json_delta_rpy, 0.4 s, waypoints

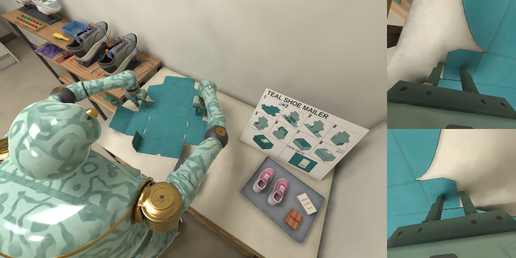R 665 -206 15, -1 10 -99, 14 -98 -10, 42. L 616 151 15, 1 -10 -100, 14 -99 10, 42. Base. Camera 69 -335 840, 50 14 -85, 30 -96 1

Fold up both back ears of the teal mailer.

{"right": {"position": {"x": -1.1, "y": 8.6, "z": 1.9}, "rotation": {"roll": 0.3, "pitch": 0.4, "yaw": 0.4}, "grip": 0.37}, "left": {"position": {"x": 1.2, "y": -8.9, "z": 4.0}, "rotation": {"roll": -0.6, "pitch": 0.4, "yaw": 0.1}, "grip": 0.37}, "base": {"forward": -0.1, "left": 0.2, "turn_left": 0.0}}
